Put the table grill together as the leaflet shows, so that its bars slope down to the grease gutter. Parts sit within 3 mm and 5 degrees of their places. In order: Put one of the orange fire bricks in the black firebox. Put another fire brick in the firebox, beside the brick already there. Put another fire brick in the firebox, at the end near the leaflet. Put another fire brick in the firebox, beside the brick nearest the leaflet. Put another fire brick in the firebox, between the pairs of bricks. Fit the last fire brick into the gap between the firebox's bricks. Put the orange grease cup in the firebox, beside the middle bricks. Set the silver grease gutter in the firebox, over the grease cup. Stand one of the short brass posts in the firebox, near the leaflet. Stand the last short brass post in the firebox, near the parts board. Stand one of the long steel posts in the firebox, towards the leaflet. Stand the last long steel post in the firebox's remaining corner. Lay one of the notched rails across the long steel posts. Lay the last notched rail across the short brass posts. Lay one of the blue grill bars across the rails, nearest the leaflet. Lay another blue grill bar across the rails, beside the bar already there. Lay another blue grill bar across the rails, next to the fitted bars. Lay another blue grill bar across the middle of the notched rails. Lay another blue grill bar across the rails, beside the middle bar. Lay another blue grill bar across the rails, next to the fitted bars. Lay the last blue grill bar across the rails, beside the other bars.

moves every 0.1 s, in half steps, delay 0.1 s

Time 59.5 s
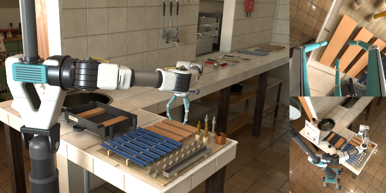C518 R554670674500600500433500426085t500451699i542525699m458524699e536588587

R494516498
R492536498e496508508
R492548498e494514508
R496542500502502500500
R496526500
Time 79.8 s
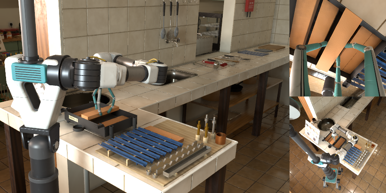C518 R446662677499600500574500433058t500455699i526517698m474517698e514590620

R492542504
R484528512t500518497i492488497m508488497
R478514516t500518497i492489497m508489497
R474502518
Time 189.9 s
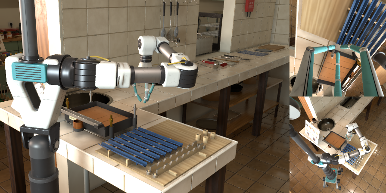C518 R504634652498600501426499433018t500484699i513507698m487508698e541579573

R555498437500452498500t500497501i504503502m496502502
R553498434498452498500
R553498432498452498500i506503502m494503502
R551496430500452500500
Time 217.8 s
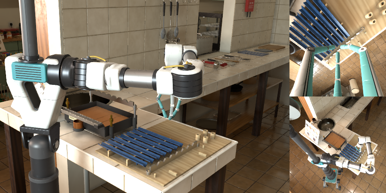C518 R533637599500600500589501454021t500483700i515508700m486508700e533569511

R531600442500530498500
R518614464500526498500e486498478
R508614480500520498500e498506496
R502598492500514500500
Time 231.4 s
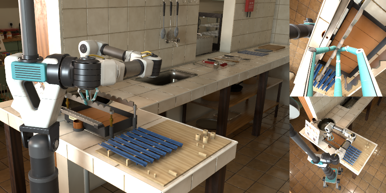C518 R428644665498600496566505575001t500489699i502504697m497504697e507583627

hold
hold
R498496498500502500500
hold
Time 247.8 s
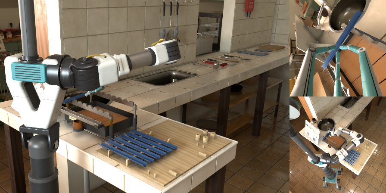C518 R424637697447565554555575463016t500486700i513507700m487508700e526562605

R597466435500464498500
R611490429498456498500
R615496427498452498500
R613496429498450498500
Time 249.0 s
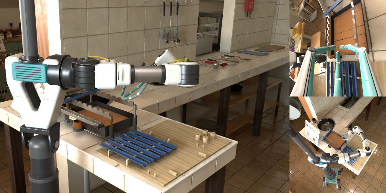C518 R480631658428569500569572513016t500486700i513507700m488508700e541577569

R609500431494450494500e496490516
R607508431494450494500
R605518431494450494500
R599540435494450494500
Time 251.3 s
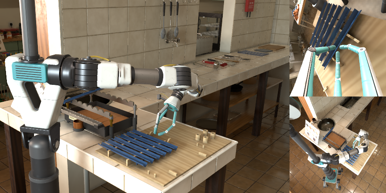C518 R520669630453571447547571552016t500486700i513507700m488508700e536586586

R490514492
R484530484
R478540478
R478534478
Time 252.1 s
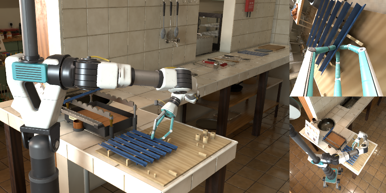C518 R516676627453571447548571552016t500486700i513507700m488508700e537588583

Rt500506500i495497500m505497500
Rt500506500i495497500m505497500
Rt500501500i495497500m505497500
Ri495497500m505497500
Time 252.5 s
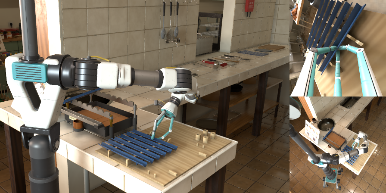C518 R516676627453571447548571552005t500490700i508504700m493505700e537588583

Rt500503499i499499499m501499499
Rt500509497i494496497m505496497
Rt500514495i488493494m512492494
Rt500516493i484490492m517490492
Rt500515494m516490492
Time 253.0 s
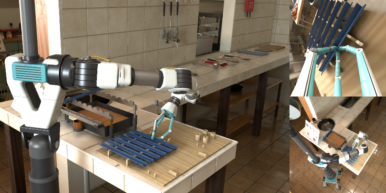C518 R516676627453571447547571552001t500491700i505504699m495504699e537588583

Ri484490492
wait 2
R498468500
R498436500500502500500
R498402500502504500500
R496386498500508500500
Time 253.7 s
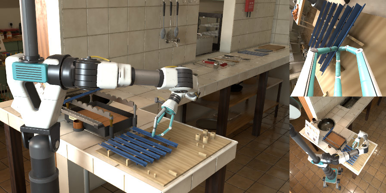C518 R516670627452571448548571552000t500493699i504504699m496504699e537587582

R490378500500514500500
R484378506500520502500e510464468
R472382514502526502500e510468470
R462390524502532502500e508470474
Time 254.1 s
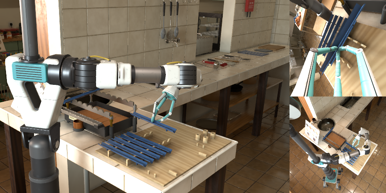C518 R515650628448571453552570548000t500493699i504504699m496504699e540580576

R444406533502536502500
R430422543502542502500
R418444551502546502500
R411460555504548502500
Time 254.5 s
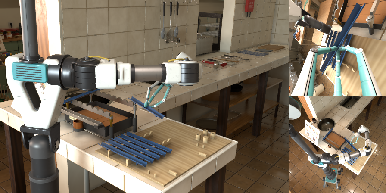C518 R505635636439572467562570537000t500493699i504504699m496504699e541576571

R405478559504548504500
R403488561504548504500
R403496561504548504500
R401496561504550504500
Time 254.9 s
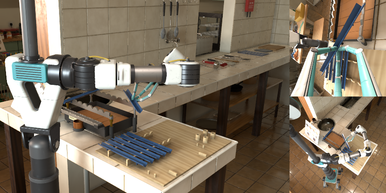C518 R488631647431571487569570519000t500493699i504504699m496504699e542576568

R401498561506550504500e504498486
R399498559506550504500
R399498561506550504500
R399498561504550504500
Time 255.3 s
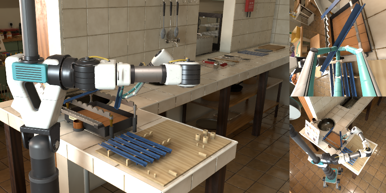C518 R472631660430570509571571500000t500493699i504504699m496504699e542576566

R399498561506548506500
R399498561506548506500
R397498561506548506500
R397498561504546504500e490482552
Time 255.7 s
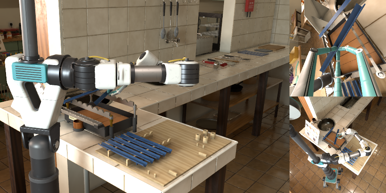C518 R457631671433568528567573484000t500493699i504504699m496504699e541576569

R397496563504542504500
R397496563504538504500
R401500561504532504500
R411504553504526504500
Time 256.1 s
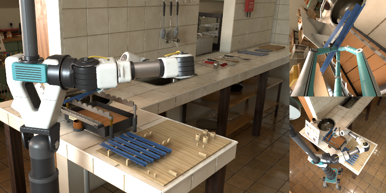C518 R439631685442566547558575467000t500493699i504504699m496504699e538572582

R434516539504518502500
R458526524502514502500e474482548
R480538508
R492538500
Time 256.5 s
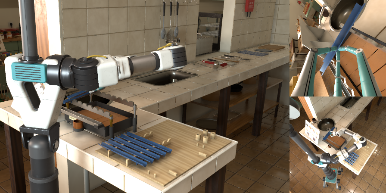C518 R428635693446564555553576462000t500493699i504504699m496504699e532566596

R496528498
hold
hold
hold
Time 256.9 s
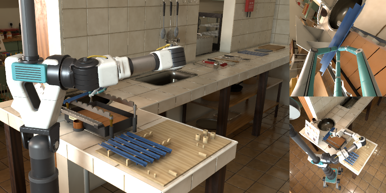C518 R428640693446564555552576462000t500493699i504504699m496504699e531567598

hold
hold
R496496496
hold
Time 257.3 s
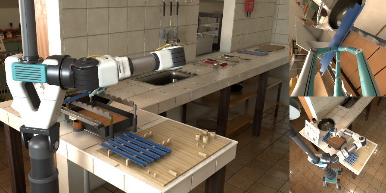C518 R428640693447564555552576462000t500493699i504504699m496504699e531567598

hold
hold
R496506498500502500500
R496516500500504502500
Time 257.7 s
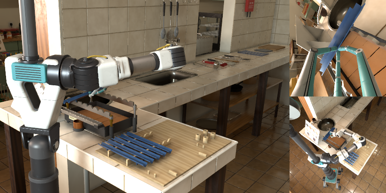C518 R428640693447564555552576462000t500493699i504504699m496504699e531567598

R496522500
R496522498t500511496i488492495m511492495
R496514498t500504499i496497499m504497499
Rt500499500i501500500m499500500
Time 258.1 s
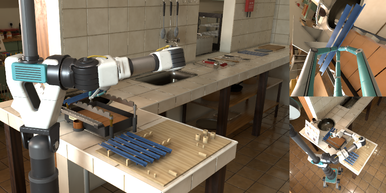C518 R428644693447564556551577461000t500493699i504504699m496504699e531568599

R496500498t500499500i501500500m499500500
Rt500498499i502500499m499500499
Rt500498499i502500499m498500499
Rt500495500i505502500m494502500
Ri506502501m493502501
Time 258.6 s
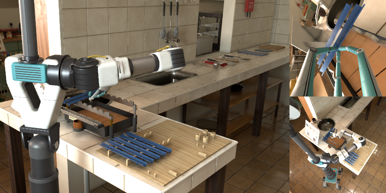C518 R428644693447564556551577461005t500490698i507506699m494506699e530569599

Ri506501501m493501501
Ri502500500m498500500
hold
hold
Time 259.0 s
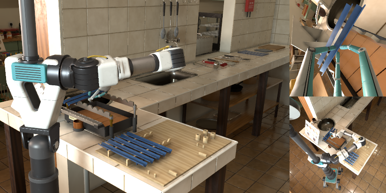C518 R428644693447564556551577461016t500486699i513507699m487508699e530569599

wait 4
R496500496
hold
hold
hold
R504480488
R512458480500498500500
R528432468500490500500
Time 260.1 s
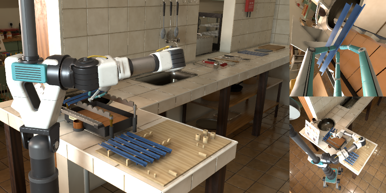C518 R428644693447564556551577461016t500486699i513507699m487508699e531569598

R540424460500482498500
R564440449500472498500
R581464437500464498500
R595486427500456498500
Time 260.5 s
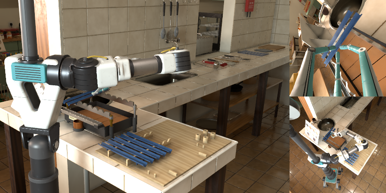C518 R435633687443565551555576465016t500486699i513507699m487508699e536570586

R599494425500452498500e525536406
R599496425500450498500e517520422
R597494425500450498500e513506436
R595496425500450496500
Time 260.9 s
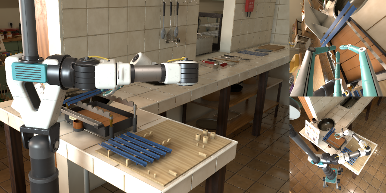C518 R452632673433566534563575480016t500486699i513507699m487508699e541576569

R595496425500450496500
R595498425498450496500
R597498425496450496500
R597498427496450494500
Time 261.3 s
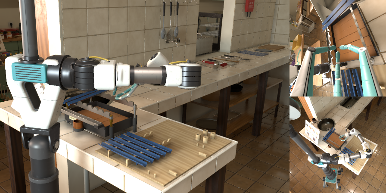C518 R469631658427567513567574500016t500486699i513507699m487508699e542577562

R597498427496450494500
R595500427496450494500
R593502425496450494500
R591510427496450494500
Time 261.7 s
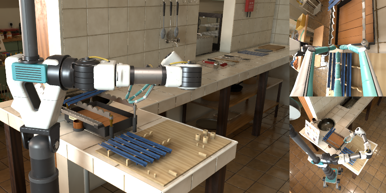C518 R486631644428568491566573519016t500486699i513507699m487508699e543577561

R589526429496450492500e498498516
R581550437494450492500e496498526
R571572445494450492500
R552594456494452494500
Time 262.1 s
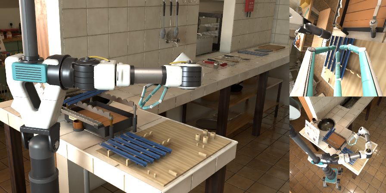C518 R501634632434570473561571534016t500486699i513507699m487508699e542577563

R536608468496456494500
R520616480496464494500
R510614490498472494500
R502598496498482496500
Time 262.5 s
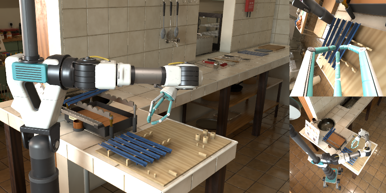C518 R511653623447570452551571549016t500486699i513507699m487508699e541580570

R498574498500490498500
R498544498
R496518498502498498500
hold
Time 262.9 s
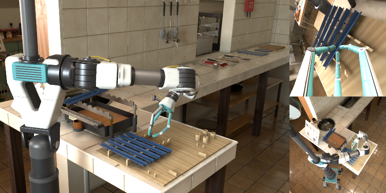C518 R512668622452570447547571552016t500486699i513507699m487508699e539585576

hold
R498496498
hold
hold
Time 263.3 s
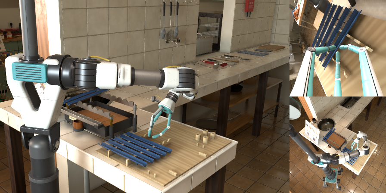C518 R512669622453571447547571553016t500486699i513507699m487508699e539585576

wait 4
R498496500
hold
hold
hold
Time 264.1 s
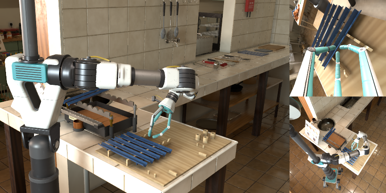C518 R512669622453571448547571553016t500486699i513507699m487508699e539585576

R492514490
R484530484e500504500
R480540478
R480534478
R484520484500502500500
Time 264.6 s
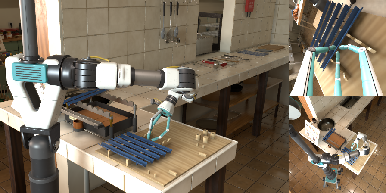C518 R511672621453571447547571552016t500486699i513507699m487508699e539586576

hold
hold
Rt500501500i498499500m502499500
Rt500504500i496498500m504498500
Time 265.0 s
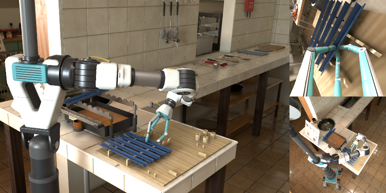C518 R509676619452571448548571552016t500486699i512507699m487508699e540586575

Ri496498500m504498500
Rt500504500i496498500m504497500
Rt500499500i496498500m504497500
Ri496498500m504497500
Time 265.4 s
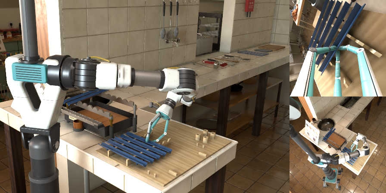C518 R509676619452571448548571552006t500490699i508505699m492505699e540586575

Ri496497500m504498500
Ri499499500m501499500
Rt500506499i493496497m507496497
Rt500501501i497498500m503498500
Rt500499500i498499499m502499499
Rt500505498i492495497m508495497
Rt500511496i486492493m515492493
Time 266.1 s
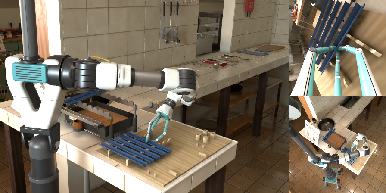C518 R509676619452571448548571552001t500490699i504502700m495502700e540586575

Rt500513495i482490491m518490491
hold
Rm518490492
Rt500512496
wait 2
R498470498
R498442498
R498410500500504500500m518489491
R496394500500508500500
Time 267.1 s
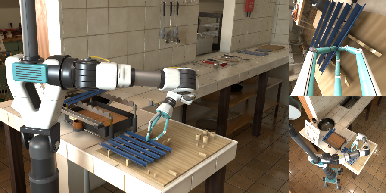C518 R509672619452571448548571552000t500492698i504503699m496503700e540585574

R494386502500514500500
R490384504502518500500
R482388510502526500500
R474392518502532502500
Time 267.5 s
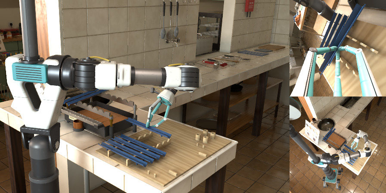C518 R509657619450571451551570550000t500492698i504503699m496503700e542580567

R460402528502538502500e504482468
R450414538502542502500e504482474
R436432549502544502500e502484482
R427452555502546504500
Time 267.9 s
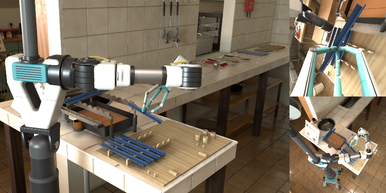C518 R503637625440572465561569539000t500492698i504503699m496503700e543577561

R419472561504548504500
R417484563504550504500
R415492563504550504500
R415496563504550504500
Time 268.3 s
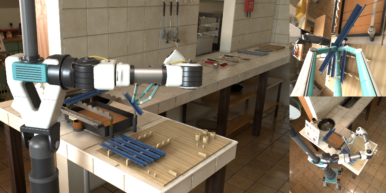C518 R489631637432572484569570521000t500491698i504503699m496503700e543576559

R415498565506548504500
R415498565506548504500
R413498565506548504500
R411498565506550504500
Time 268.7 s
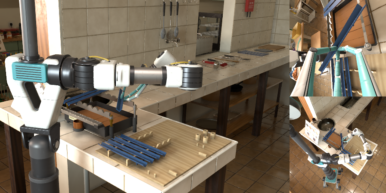C518 R475631650429571506571571503000t500492698i504503699m496503700e543577558

R411498565506550506500
R411496565506550506500e500496520
R411496565506548506500e498492532
R411496565506546504500
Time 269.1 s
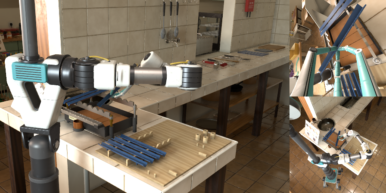C518 R460631663433568528567573484000t500492698i504503699m496503700e543577561

R411498565504542504500
R411498565504538504500
R417500561504532504500
R427506553504526504500
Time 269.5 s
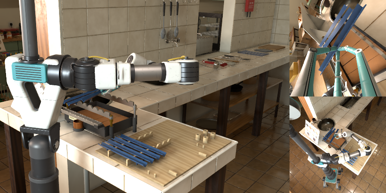C518 R446631676441566546559575469000t500492698i504503699m496503700e541574572

R448516538502518502500e481482558
R466528520502514502500e488490536
R484536508e494498518
R492536498e498508506
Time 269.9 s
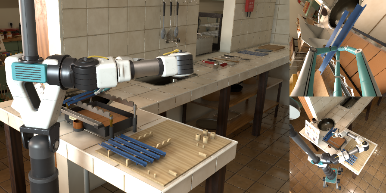C518 R437634685446565554554576463000t500492698i504503699m496503700e537570584

R498524498e500510500
R496512496e502508496
Re502510494
hold
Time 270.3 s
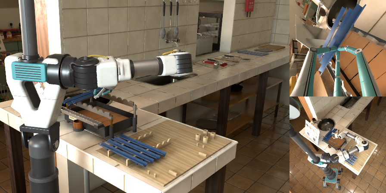C518 R436640686447564556552576462000t500492698i504503699m496503700e537571586

hold
hold
hold
hold
